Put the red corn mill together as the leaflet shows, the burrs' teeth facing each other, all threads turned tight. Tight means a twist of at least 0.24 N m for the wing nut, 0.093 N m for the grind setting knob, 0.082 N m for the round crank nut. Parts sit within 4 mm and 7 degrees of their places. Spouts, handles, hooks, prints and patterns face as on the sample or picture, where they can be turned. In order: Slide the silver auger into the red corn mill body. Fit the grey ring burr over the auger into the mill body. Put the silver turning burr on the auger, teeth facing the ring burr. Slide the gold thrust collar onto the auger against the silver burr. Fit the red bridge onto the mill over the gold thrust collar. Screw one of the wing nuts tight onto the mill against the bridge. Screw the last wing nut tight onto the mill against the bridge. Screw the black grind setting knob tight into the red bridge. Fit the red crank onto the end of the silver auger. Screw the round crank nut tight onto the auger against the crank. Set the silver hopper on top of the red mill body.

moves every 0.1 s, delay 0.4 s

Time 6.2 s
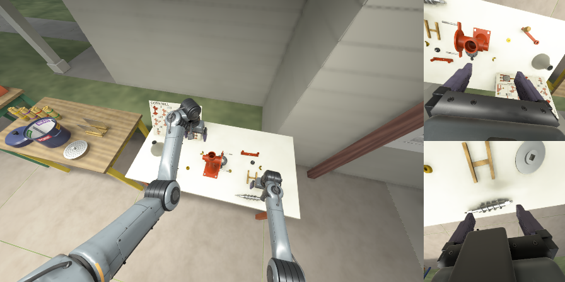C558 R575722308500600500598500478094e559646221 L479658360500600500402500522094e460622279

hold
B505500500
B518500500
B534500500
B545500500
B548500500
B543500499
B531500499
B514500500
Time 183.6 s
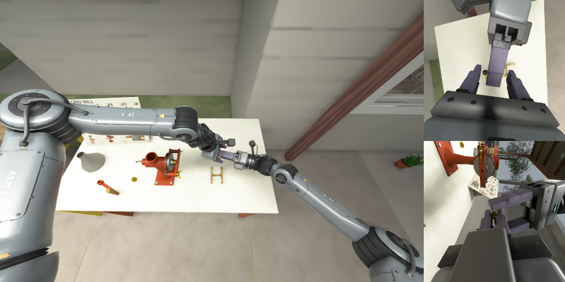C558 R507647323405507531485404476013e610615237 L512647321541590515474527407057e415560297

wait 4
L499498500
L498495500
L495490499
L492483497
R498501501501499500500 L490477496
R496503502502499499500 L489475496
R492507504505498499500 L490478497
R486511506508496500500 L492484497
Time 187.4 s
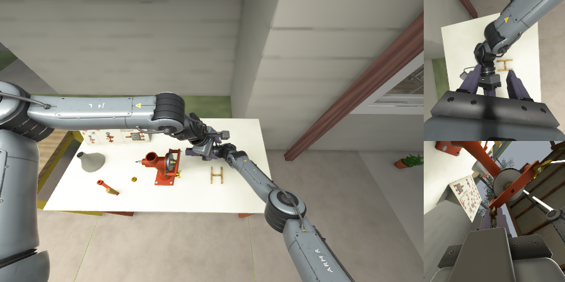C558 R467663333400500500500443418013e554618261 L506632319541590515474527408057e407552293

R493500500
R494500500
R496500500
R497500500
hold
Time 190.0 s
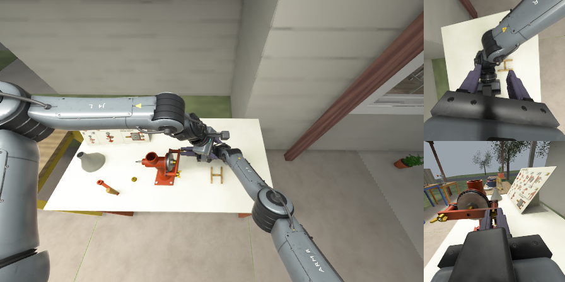C558 R461663333400500501501499600013e544616261 L506633319541590515474527407057e407553294

R499500500448499500500e498499500
R499500500448499500500e498499500
R500500500448499500500e497498500
R500500500448499500500e492497501
R500500500449499500500e490496501
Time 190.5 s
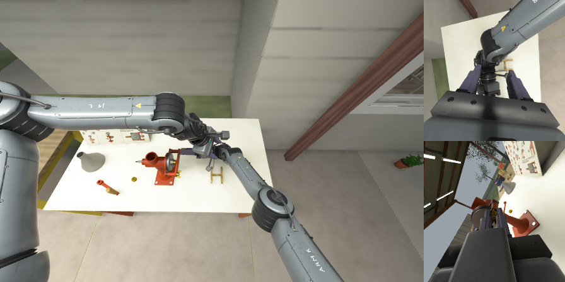C558 R461663333400500501500583556013e544616261 L506633319541590515474527407057e407553293

R500500500457499500500e494497500
R500500500467500500500
R500500500481500500500
hold
hold
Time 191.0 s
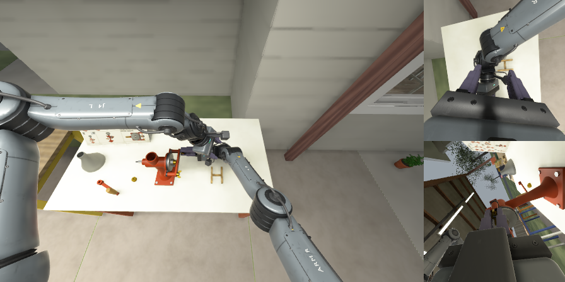C558 R461663333400500501500593463013e542615261 L506633319541590515474527407057e407553293

R500500500500500499530
hold
hold
hold
hold
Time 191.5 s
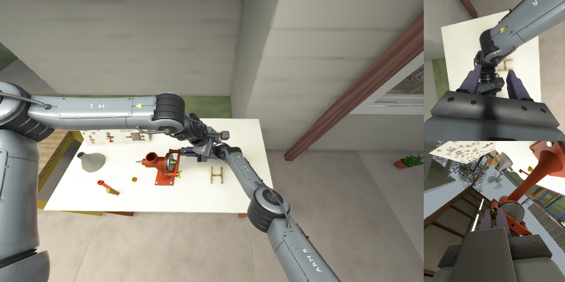C558 R461663333400500501499577436013e541615261 L506633319541590515474527408057e407553293

hold
hold
hold
hold
hold
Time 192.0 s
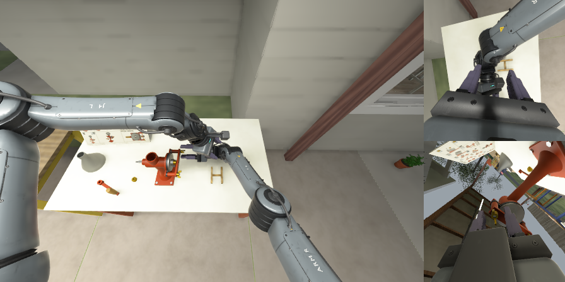C558 R461663333400501501500577436043e542615261 L506633319541590515474527408057e407553293

R500500500502500500500
R500500500513500500500
R500500500526500500500
R501500500538499500500
R501501500547500500500
R499500500550500500500
R500500500550500500500
R500500501551500500500
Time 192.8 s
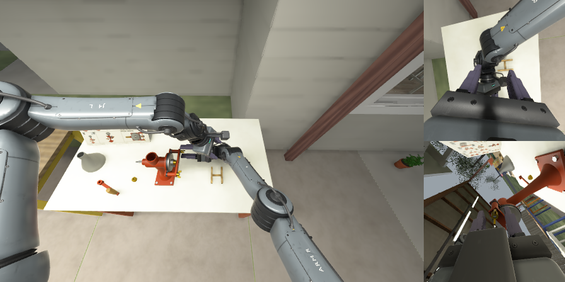C558 R461663333400501501500591459043e544615261 L506633319541590515474527408057e407553293

R500500500551500500500
R500500500551500500500e495504497
R501500500550500500500
R500500500551500500500e498502498
R499500500551501500500
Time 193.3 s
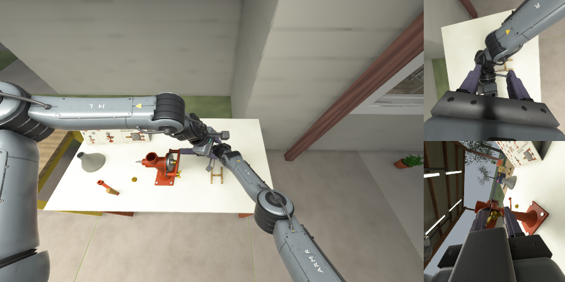C558 R461663333400500500500586551043e545617260 L506633319541590515474527408057e407553293

R500500500550501500500e500500499
R500500499550500500500e501499500
R500500500551500499500e501500501
R500501500551500499500e501500500
R500500500551500500500e499500500
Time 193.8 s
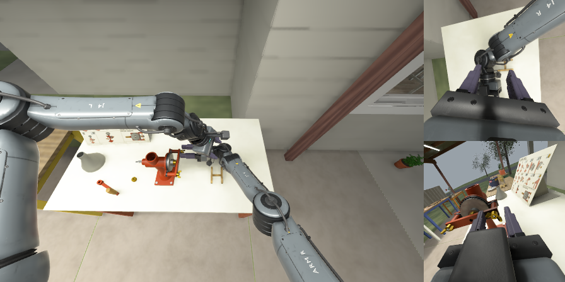C558 R462663333400500501501507600043e544619259 L506632319541590515474527408057e407552293

R500500501551500500500e500500500
R499500500551500500500e500500500
R500499500551500500500e501500500
R500500500551500499500e500500500
R500501500552500499500e500500500
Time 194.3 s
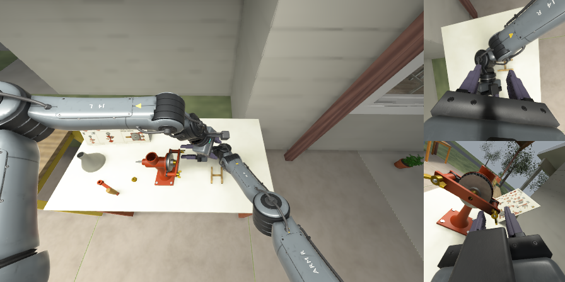C558 R462663333400500500500422562043e544619259 L506633319541590515474527408057e407553293

R500500500551500500500e499500500
R500500500551500500500e501500500
R500500500551500500500e500500500
R500500500551500500500e499500500
R500500500551500500500e500500500
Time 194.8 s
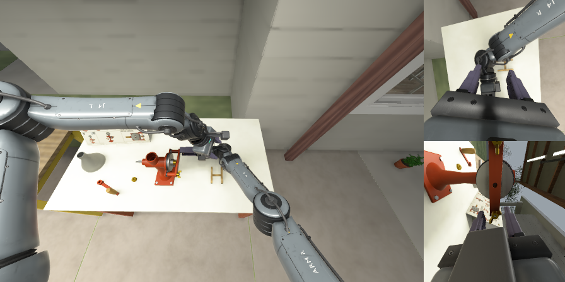C558 R461663333400501500499405470043e544619259 L506633319541590515474527408057e407553293

R500500500551500499500e501500500
R500500500551500499500e500500500
R500500500551500500500e499500500
R500500500551499500500e500499500
R500500500550500500500
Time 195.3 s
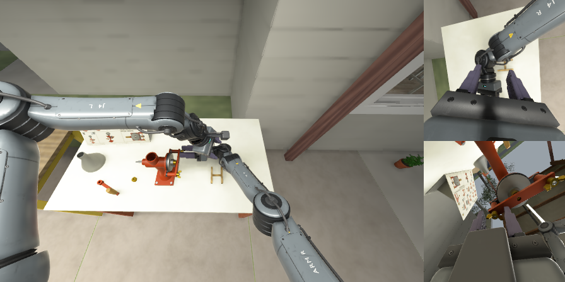C558 R461663333400500501499470405043e544619259 L506633319541590515474527408057e407553293

R500500500543500500500
R499500499533500499500e497500499
R500499500518500500500e505499502
R502500501506500500500
hold
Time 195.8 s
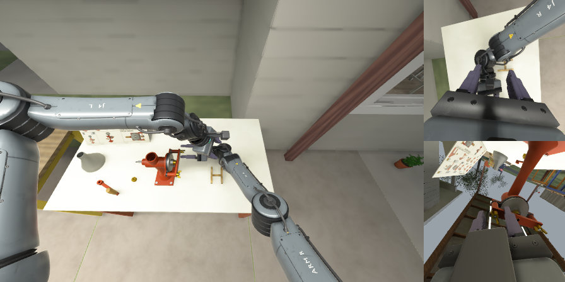C558 R462663333400500501500560420043e543619259 L506633319541590515474527408057e407553293

hold
R500500500499500500460
R500500500499500500460
R500500500500500500460
hold
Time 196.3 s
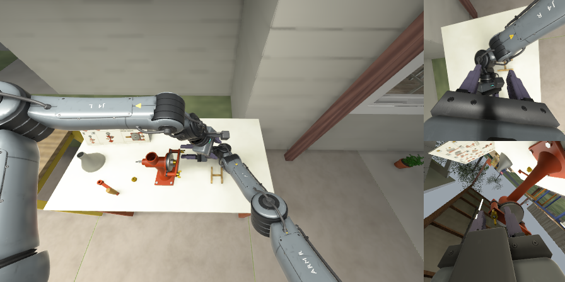C558 R461663333400500500500577436043e542619259 L506633319541590515474527408057e407553293

hold
R500500500500500500466
hold
hold
hold
hold
